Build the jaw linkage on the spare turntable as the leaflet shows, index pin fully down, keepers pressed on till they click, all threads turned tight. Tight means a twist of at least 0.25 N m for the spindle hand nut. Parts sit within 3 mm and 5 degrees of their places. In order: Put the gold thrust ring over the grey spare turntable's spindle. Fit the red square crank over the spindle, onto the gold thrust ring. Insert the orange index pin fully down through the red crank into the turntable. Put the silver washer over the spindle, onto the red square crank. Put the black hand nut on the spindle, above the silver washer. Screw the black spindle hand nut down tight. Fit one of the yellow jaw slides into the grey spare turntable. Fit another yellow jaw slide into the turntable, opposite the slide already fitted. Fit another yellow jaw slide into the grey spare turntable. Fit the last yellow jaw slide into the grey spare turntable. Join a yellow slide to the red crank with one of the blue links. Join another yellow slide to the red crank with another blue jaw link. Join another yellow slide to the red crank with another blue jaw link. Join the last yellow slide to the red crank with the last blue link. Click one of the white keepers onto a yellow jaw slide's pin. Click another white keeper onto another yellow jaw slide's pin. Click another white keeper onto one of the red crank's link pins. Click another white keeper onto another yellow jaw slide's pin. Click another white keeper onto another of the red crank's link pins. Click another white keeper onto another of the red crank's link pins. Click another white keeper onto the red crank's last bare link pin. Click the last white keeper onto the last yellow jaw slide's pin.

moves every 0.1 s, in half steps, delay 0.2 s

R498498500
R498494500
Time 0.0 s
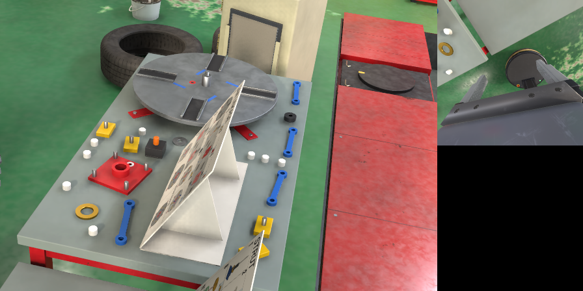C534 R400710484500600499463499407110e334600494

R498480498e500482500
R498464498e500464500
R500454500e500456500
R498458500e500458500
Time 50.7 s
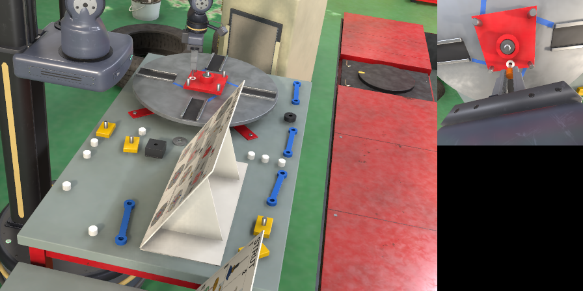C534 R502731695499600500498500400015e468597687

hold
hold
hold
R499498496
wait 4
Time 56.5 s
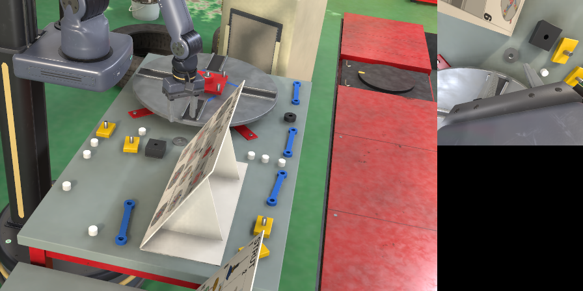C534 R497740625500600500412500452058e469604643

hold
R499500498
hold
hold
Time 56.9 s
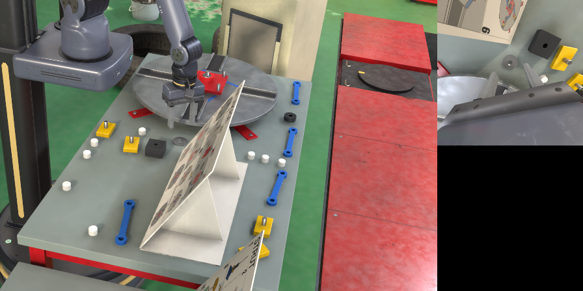C534 R497741623500600500412500452058e470605641

hold
hold
hold
R500498503
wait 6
R498512501
R498526501
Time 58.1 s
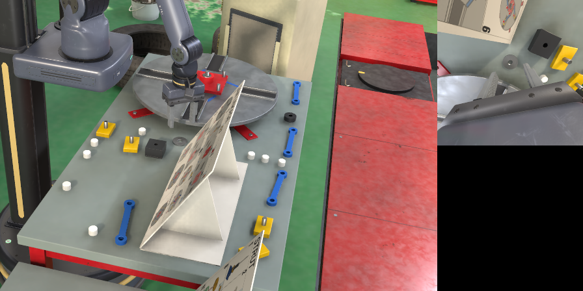C534 R497741623500600500412500452058e470605642

R498544501
R497554503
R497552503
R497542503
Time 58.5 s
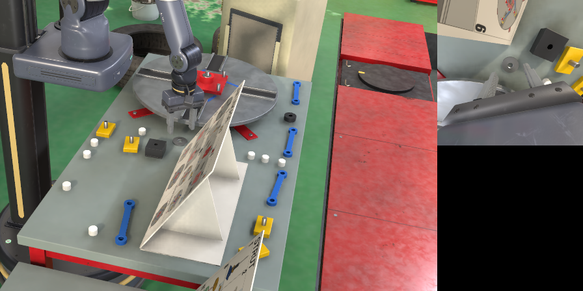C534 R497750623500600500412500452058e475611638

R497528500
R499516498
R500508500
R498502501
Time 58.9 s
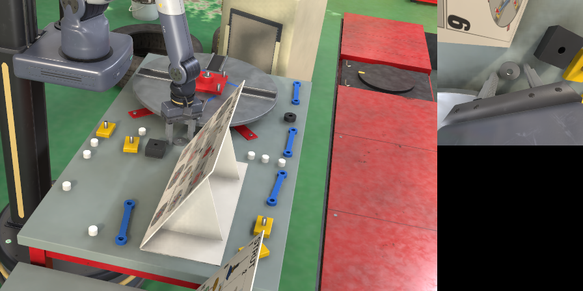C534 R497757623500600500412500452058e479617635

hold
hold
R498498501500500500460
R498498501500500500460
R500500500500500500460
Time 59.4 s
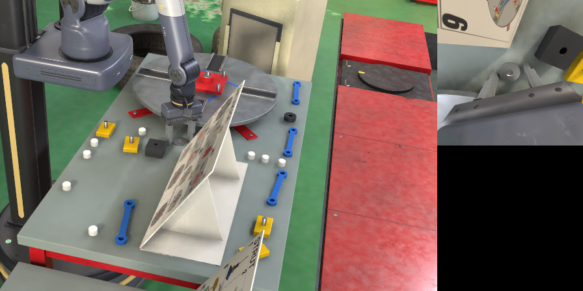C534 R497757624500600500412500452057e479617635

R499500498500500500460
R499498498500500500490
R500486500500500500490
R500470500500500500490
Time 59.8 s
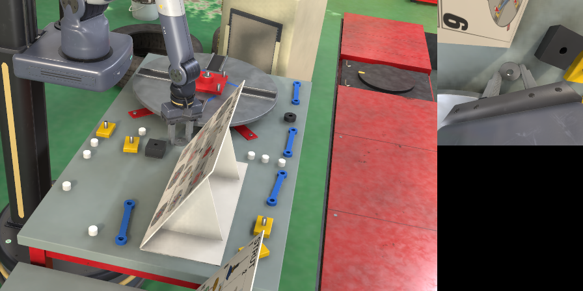C534 R497757624500600500412500452043e479617635

R498456501
R498452501
R498462501
R500476500
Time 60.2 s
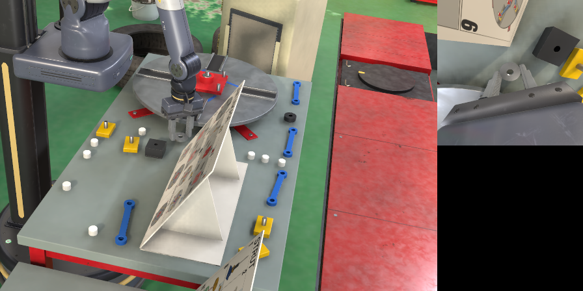C534 R497750624500600500412500452043e475611638

R499488498
hold
hold
hold
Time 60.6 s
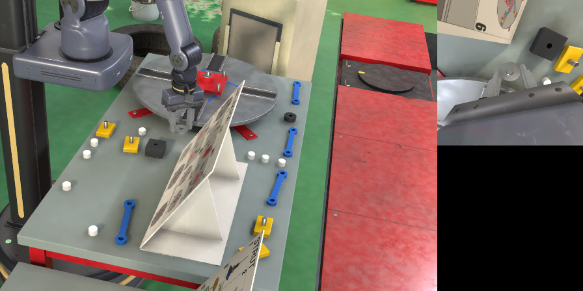C534 R497746623500600500412500452043e473608640

R499488506
R503474513500496500500
R509456536500486500500
R514446561500472500500
R519446586500458500500
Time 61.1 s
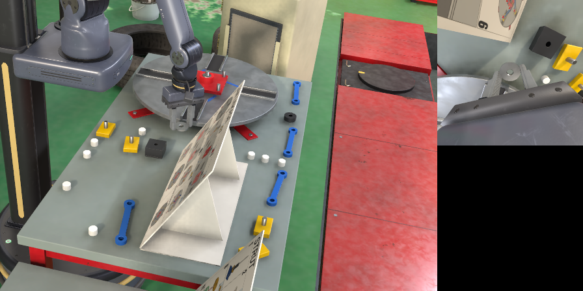C534 R497742626500600500414500450043e471604644

R523454600502446499500
R526466611503436500500
R526478613503432500500
R527486615502432499500
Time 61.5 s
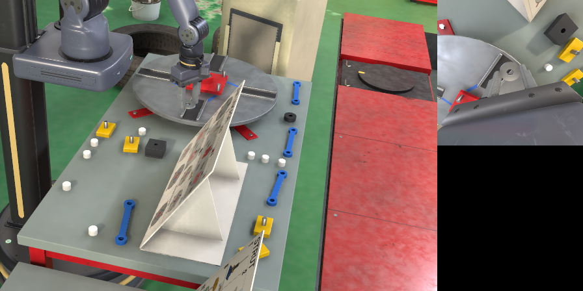C534 R502732645500600500436500424043e468597660

R527490615502432499500
R527490615501434502500
R526486613501440502500
R525486599502454499500
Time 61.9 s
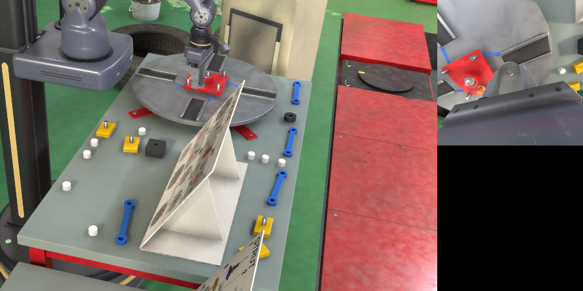C534 R508729669500600500481500402043e469596674

R520490584502466499500
R514504558503480500500
R508516535503490500500
R503520516
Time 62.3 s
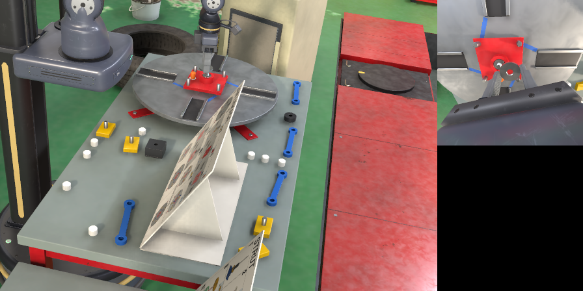C534 R513726689500600499513499401043e470597684

R501516504
R500508497
hold
hold
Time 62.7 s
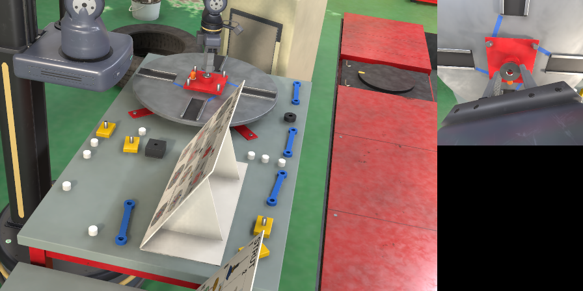C534 R514730693499600500515501401043e472599685

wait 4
R497498497
hold
hold
hold
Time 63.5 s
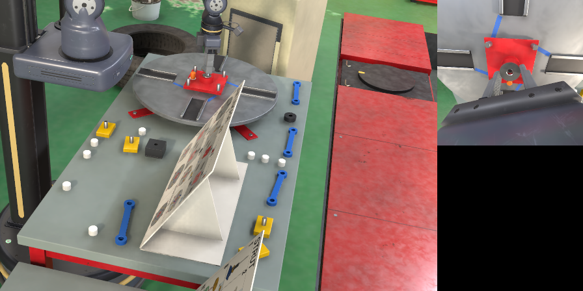C534 R514730692499600500515501401043e472599685

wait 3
R497500500
R497502500499500498500
R497504500
R497506500
R497506500
R497504500
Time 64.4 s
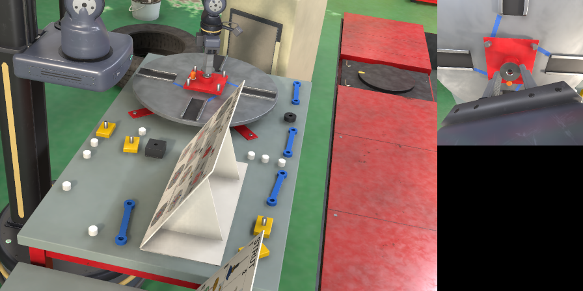C534 R514731692500600500515500401043e473600685

R499504498
R499506498
R499508498
R499508498
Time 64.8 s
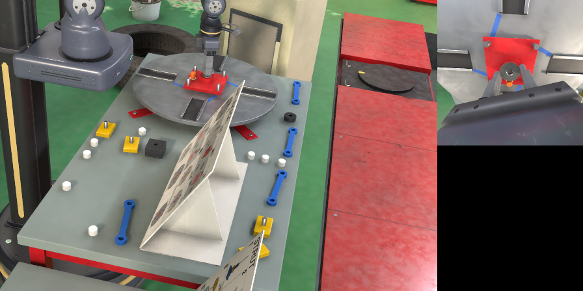C534 R513733692500600500515500401043e474600685

R499510498
R499510498
R499508498
hold
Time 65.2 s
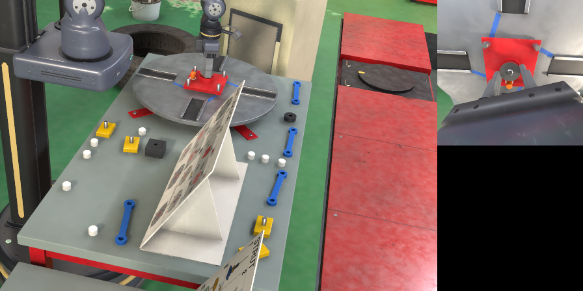C534 R513735692500600500515500401043e476602686

R499502498500500500510
hold
hold
hold
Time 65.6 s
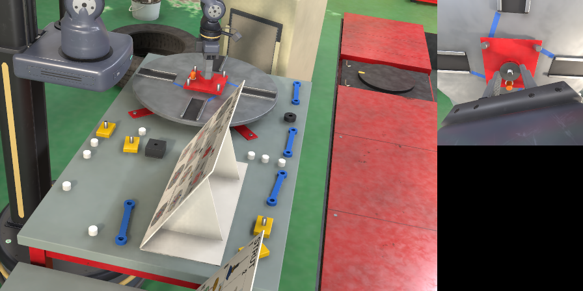C534 R513736692500600500515500401048e476602686

R497498500
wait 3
R499488498
R503476497
R521472491
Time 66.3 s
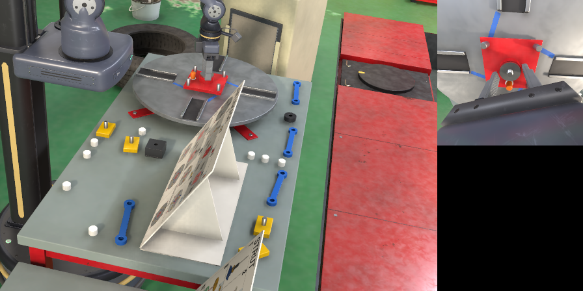C534 R513736692500600500515500401053e476602686

R546474483502504499500
R575482472500508500500
R597494464500510500500
R611502458500512500500
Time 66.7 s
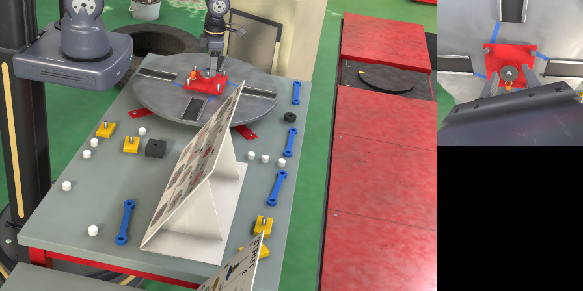C534 R520730690500600500513500401053e476602683

R614506456500514500500
R612510454499514498500
R610514454500514497500
R611518452500516497500
